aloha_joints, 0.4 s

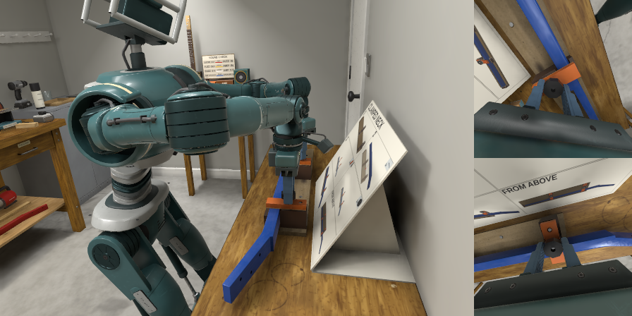R joints 103 37 -104 109 -82 80 -105, 422 -128 973, 0 0 -100, -8 -100 0, 33. L joints 78 40 -74 106 -97 100 105, 443 158 973, 0 0 -100, -67 75 0, 34. Torso joints 400. Base. Camera 445 -836 1338, -19 92 -35, 98 17 -7
[1.358, 0.702, -1.287, 1.847, -1.686, 1.752, 1.840, 0.31, 1.792, 0.648, -1.820, 1.903, -1.434, 1.404, -1.839, 0.30, 0.400, 0.000, 0.000, 0.000]

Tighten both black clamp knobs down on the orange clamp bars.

[1.398, 0.718, -1.332, 1.858, -1.666, 1.717, 0.909, 0.00, 1.829, 0.641, -1.858, 1.907, -1.414, 1.376, -0.897, 0.00, 0.398, 0.000, 0.000, 0.000]
